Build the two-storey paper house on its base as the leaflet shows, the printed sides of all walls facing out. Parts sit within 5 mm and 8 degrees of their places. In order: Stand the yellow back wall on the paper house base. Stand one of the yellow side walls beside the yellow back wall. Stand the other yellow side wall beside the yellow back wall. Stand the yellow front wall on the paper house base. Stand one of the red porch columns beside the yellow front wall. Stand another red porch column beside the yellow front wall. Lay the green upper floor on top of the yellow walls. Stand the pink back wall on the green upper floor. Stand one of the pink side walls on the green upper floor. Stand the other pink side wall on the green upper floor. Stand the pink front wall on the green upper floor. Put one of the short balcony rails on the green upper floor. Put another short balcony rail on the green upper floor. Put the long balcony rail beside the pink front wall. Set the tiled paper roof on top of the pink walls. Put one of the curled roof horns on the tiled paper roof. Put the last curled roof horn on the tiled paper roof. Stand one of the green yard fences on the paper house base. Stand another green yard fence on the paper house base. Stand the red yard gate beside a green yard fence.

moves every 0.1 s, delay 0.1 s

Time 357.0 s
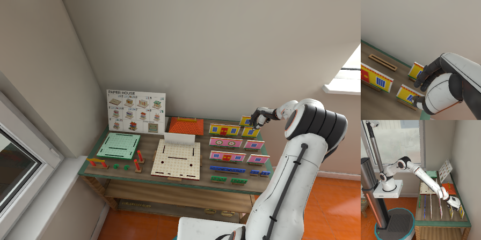C544 R623682424483598502511500599019t521546677i534586679m509588678r486557594l470555585e583568315

R499509499t500506500i500493500m500495500
R499504499t500506500i500493500m500495500
R499501499t500506500i500493500m500495500
Rt500501499i499497499m500494499
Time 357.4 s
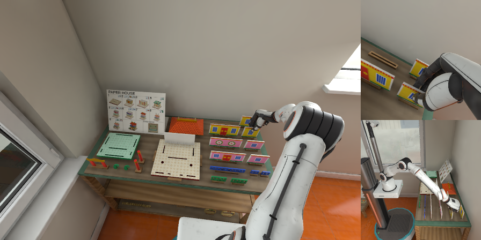C544 R623686424483598502512500599005t521553677i534578679m509581678r486557594l470555585e584571316

Rm500494500
Rt500503499i499497499m500498500
Rt501512498i499493499m500499499r500501498l500500499
Rt502519495i498490497m500496497r500500496l500500496
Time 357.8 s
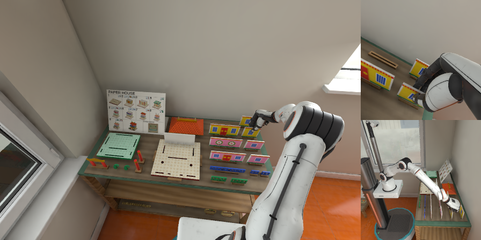C544 R623686424483598502512500599003t521552677i534576679m509577678r486557594l470555585e584571316

Rt502523492i497488495m499493495r500500496l501501496
Rt502521492i497487495r500500496l501501496
Rm499492496r500500496l501501496
Rt502520493r500500496
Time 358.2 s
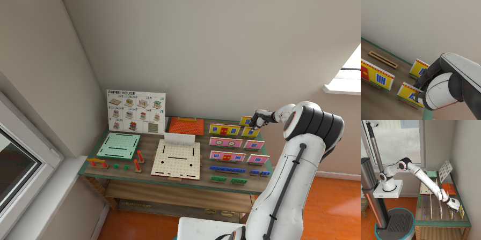C544 R623686424483598502512500599001t521555677i534576679m509577677r486557588l470556580e584571316

Rr500501496l500501497
R500497499r500501496l500501497
R500491499
R499482499r499501497l500501497
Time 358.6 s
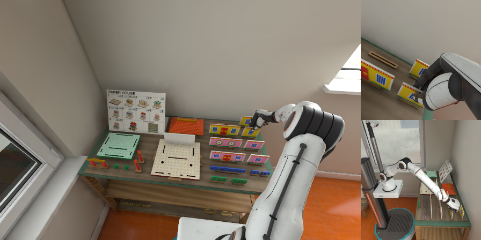C544 R623685424483598502512500599001t521554677i535576679m509577677r486558583l470558575e584571316

R497469497500500498500
R493459493499501497500r499502498l500501498
R481456485496503494500
R469460478493505491500
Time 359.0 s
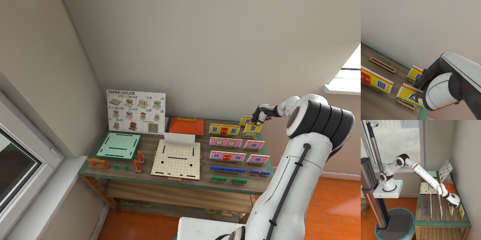C544 R621672422486599502514500599000t521554677i534575679m509577678r486559581l469559573e581563312

R460469477493506491500r500502499
R456479478493507493500
R452485481493508496500
R449486484494509498500
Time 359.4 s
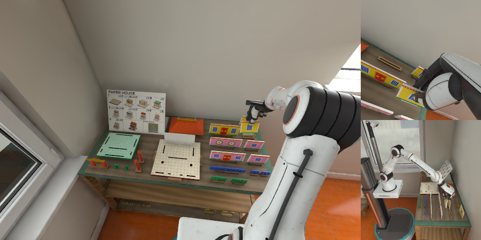C544 R604660412497600494525507597000t521554677i534575679m509577678r486561580l469559572e565547301

R446487487496509501500
R444488490497509504500
R442489492498510506500
R443490494499511507500
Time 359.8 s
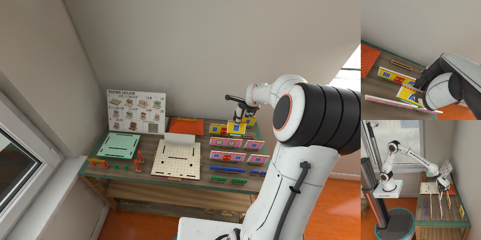C544 R580654407493599491538511592000t521554677i534575679m509577678r486561580l469559572e554539293

R443491494500512507500
R443492493501512507500
R444494492501512506500
R445495491501512505500
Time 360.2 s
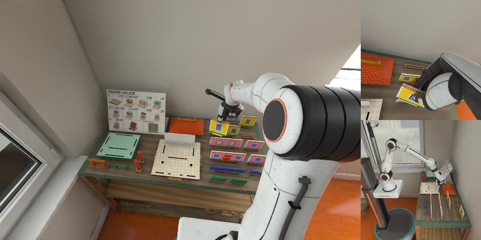C544 R555651405482598495554514583000t521554677i534575679m509577678r486561580l469559572e546536287

R444497489500513504500
R445499488500515503500
R446503485498517502500
R444505482496518500500
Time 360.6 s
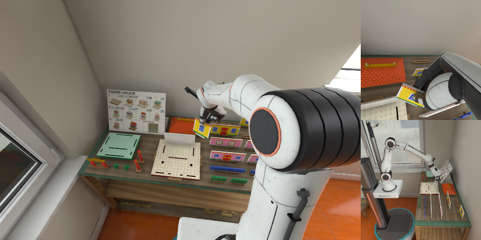C544 R530650401477597501570516570000t521554677i534575679m509577678r486561580l469559572e539534283

R445509481495520499500
R447515481495521498500
R446521482495523498500
R448525486496523497500
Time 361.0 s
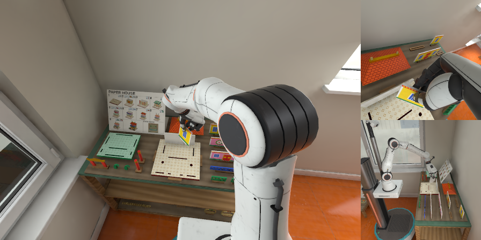C544 R506655394480598503589517543000t521554677i534575679m509577678r486561580l469559572e529537288

R450530491499523496500
R452533497502523494500
R456534502504522493500
R461532506505519493500
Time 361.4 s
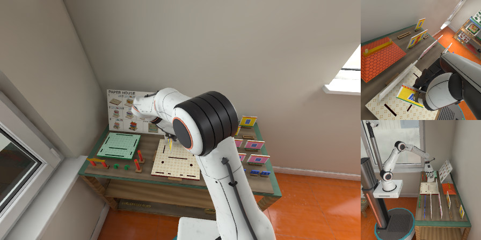C544 R485668391491599510599508508000t521554677i534575679m509577678r486561580l469559572e512549301

R471526507504514495500
R481518505503509497500
R492508503502504499500
hold
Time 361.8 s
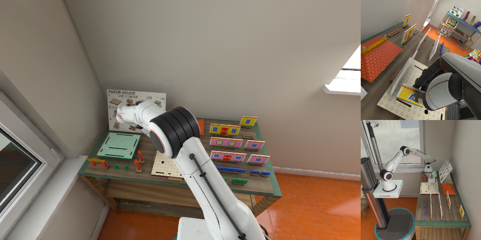C544 R474678394503599517599499488000t521554677i534575679m509577678r486561580l469559572e497566310

hold
hold
hold
hold
R502499499
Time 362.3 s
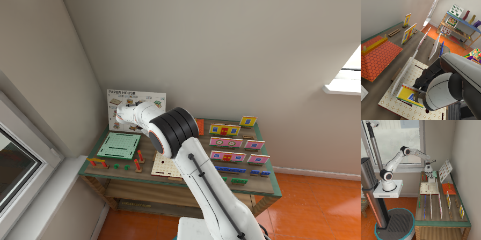C544 R474678395502598517599500489000t521554677i534575679m509577678r486561580l469559572e497567311

Rt504520493
hold
R501498499
hold
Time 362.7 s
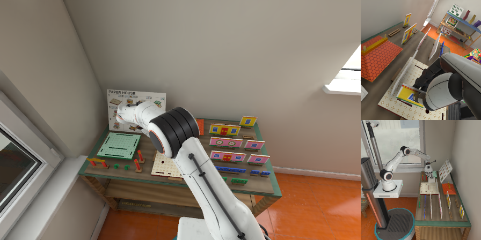C544 R474678395502598517599500489000t521554677i534575679m509577678r486561580l469559572e497567311

hold
R501502502500503500500
R501504505500506499500
R501505506501507499500
